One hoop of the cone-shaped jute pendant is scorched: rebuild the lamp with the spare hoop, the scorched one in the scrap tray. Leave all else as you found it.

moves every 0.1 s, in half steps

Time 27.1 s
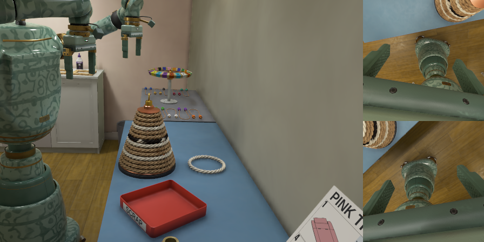C518 R417553509499600500467500406110e361506465 L447545598500600500467500406110e421507663

L498500500
hold
B502499502
R498498500 B505497504
B508495506
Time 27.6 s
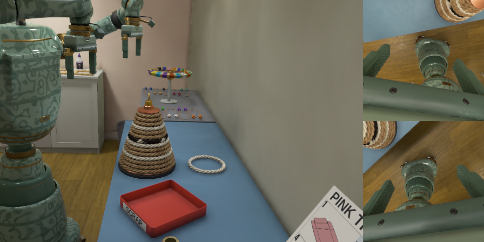C518 R418553509499600500468500405110e362506464 L447545598500600500467500405110e422507663

B510494508
B512493510
B514492512
L500498500 B516491514
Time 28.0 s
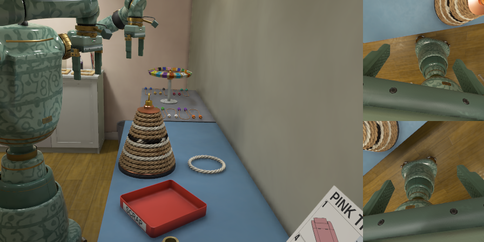C518 R425553507499600500471500404110e370506461 L450545597500600500470500405110e423507661

R500500500 B518489515
B520488517
B521488518
B522487519
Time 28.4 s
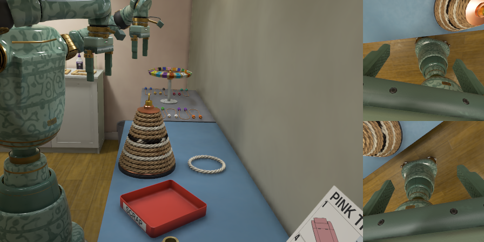C518 R435553505499600500476500403110e382506456 L456545596500600500475500403110e426507658

B523486520
B525486521
B526485521
B526485521
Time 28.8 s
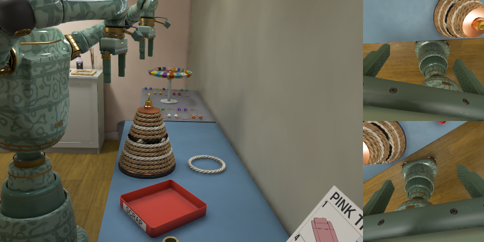C518 R448553503499600500482500402110e399506451 L464545595500600500481500402110e429507655

B526485522
B526485522
B526485522
B526485522
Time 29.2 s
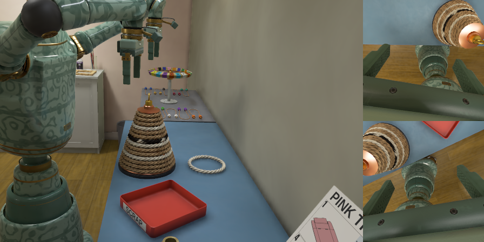C518 R462553502499600500489500401110e417506446 L471545595500600500488500401110e433507653

B525485521
B524486520
B523487519
B522487518
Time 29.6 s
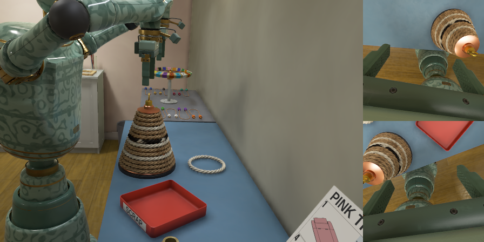C518 R476553501499600500495500400110e433506443 L479545595500600500495500400110e436507650

B520488517
B519489516
B517490515
B515491513
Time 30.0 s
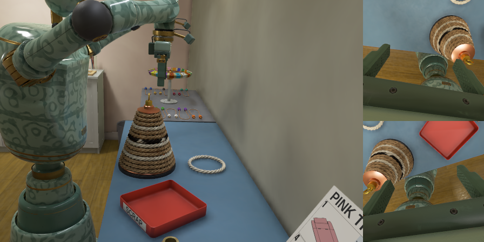C518 R486553502499600500500500400110e447506441 L484545595500600500500500400110e439507648

B513492511
B511493509
B508495507
B506497505
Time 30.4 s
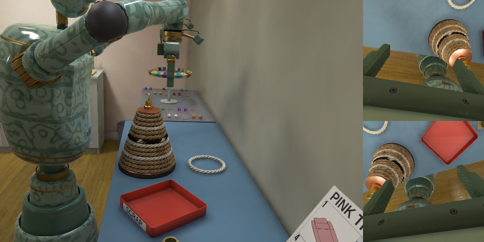C518 R492553502499600500503500400110e454506441 L488545595499600500503500400110e441507647

B504498503
hold
hold
hold
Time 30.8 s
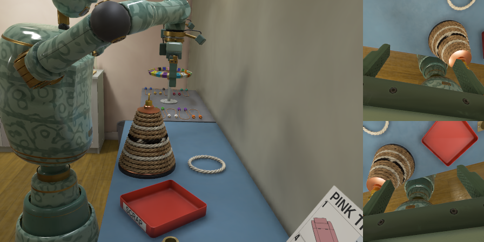C518 R493553502499600500503500400110e456506441 L488545596500600500503500400110e441507647

hold
hold
hold
R500504500 L500504500e496494498
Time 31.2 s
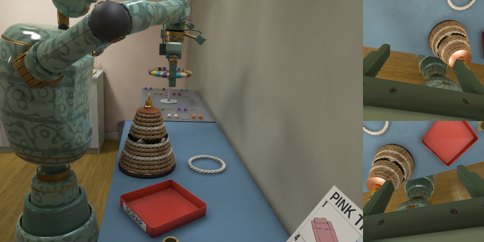C518 R493553502499600500503500400110e456506441 L488545596500600500503500400110e441507647

R500516500e502514500 L500516500e489488495
R500528500e504522498 L500526500e487494495
R500524500e504522498 L500524500e490498497
R498508500 L498508500e490492497
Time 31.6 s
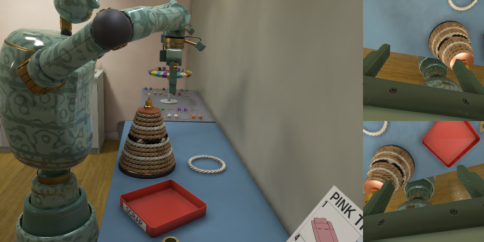C518 R494558502499600500504500400110e457510440 L489550596499600500503500400110e439506646

Le494492497
hold
R498500498
hold
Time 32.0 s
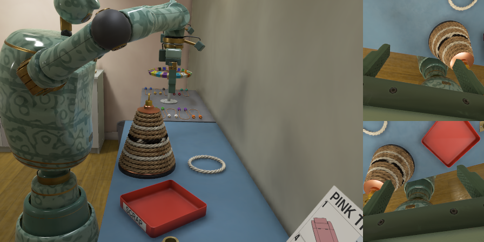C518 R493558502499600500503500400110e457510440 L488550596500600500503500400110e438505646

R498500500500502500500 L496500500500500500492
R497500506500516500500 L485506508500502500500
R493500513500534500494 L470514517500506500481
R490502521500562500500 L451526531500512500500
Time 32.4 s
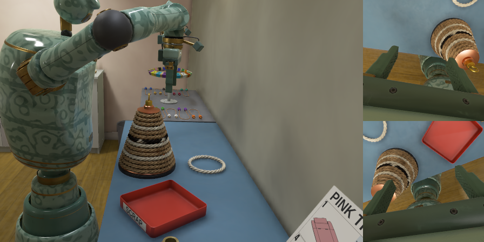C518 R492558504499600500484500401104e457511441 L484552598500600500500500400084e436506649

R485502528500586500495 L432534543500516500482
R483502532500596500500 L420538548500516500500
R483504532502598498496 L422538546500516500492
R483506532502600498500 L437532536500512500500
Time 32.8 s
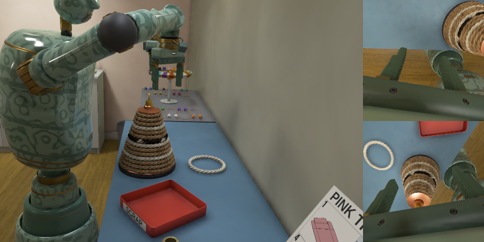C518 R489559511500600500422500437095e460512444 L467561608501600500487500401058e424515662

R483504532502602500496 L458522524500508502500
R485504532502602500500 L477510512502506502500
R485504532502602500495
R483502532502602500500 L498500500
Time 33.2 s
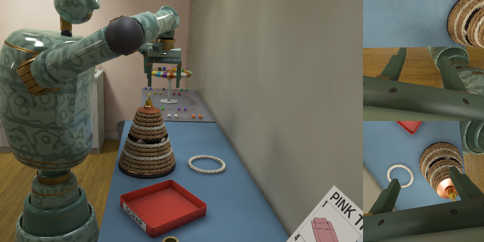C518 R486560518500600501401500511086e463514449 L463563610500600500484500401058e419519666

R483504532500600500496
R483504532500600500500
R483504532502602500496
R483504532502602500500
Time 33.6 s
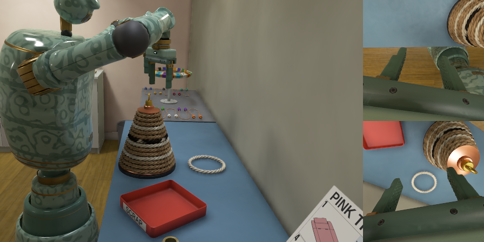C518 R482561525501600500430500571078e466516455 L463563610500600500484500401058e419519666

R483504532502600500495
R485504532502600500500
R483502532502602500496
R483504532500602500500
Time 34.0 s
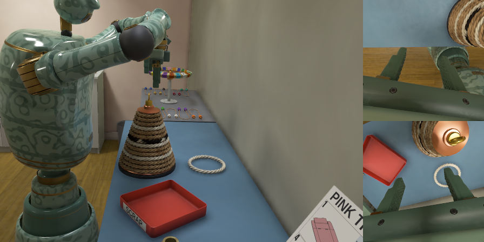C518 R478562533501600500510500600069e469519461 L463563610500600500484500401058e419519666

R483504532502600500496e515524531
R483504532502600500500
R485504532502602502495
R485504532502602502500
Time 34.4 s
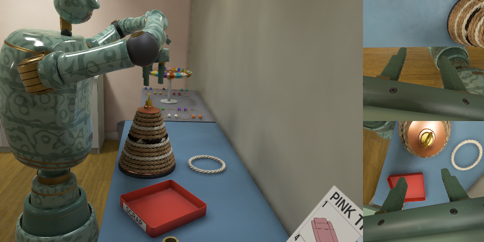C518 R475563540500600500577500564060e472523469 L463563610500600500484500401058e419519666

R483504532500600500496
R483504532500600500500
R483502532502600500496
R483504530502600500500
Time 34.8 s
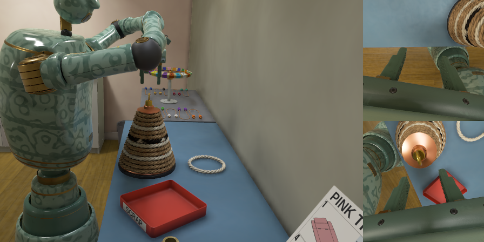C518 R472564546500600500600500502052e474527477 L463563610500600500484500401058e419519666

R485504530502596500500e506530538
R488502523502576500500
R492502517500552500500
R495500509500526500500
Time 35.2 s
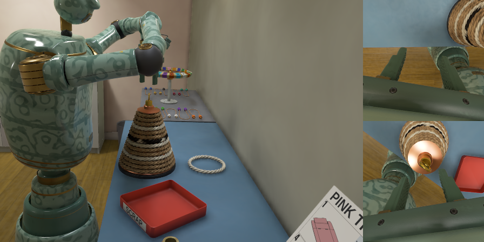C518 R469565552500600500583500445052e474532483 L463563610500600500484500401058e419519666

R496500502500508500497
R498500498500500500497
hold
hold
hold
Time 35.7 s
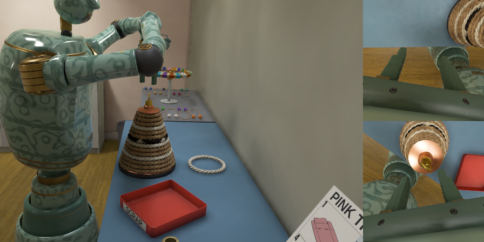C518 R469565552500600500583500444049e474532484 L463563610500600500484500401058e419519666

R500498500
R500500500
R500514498
R502534496502498500500
R504556496
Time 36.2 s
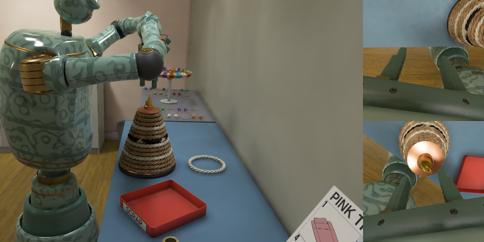C518 R470570551500600500583500444049e475535483 L463563610500600500484500401058e419519666

R506570495
R504566496500498500500
R500554498500498500487
R500534500
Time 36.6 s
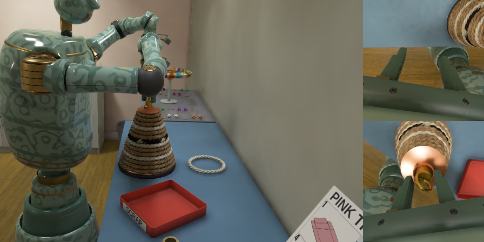C518 R470584551500600500584500445036e476548481 L463563610500600500484500401058e419519666

R500514500
hold
hold
R498498500500500500464
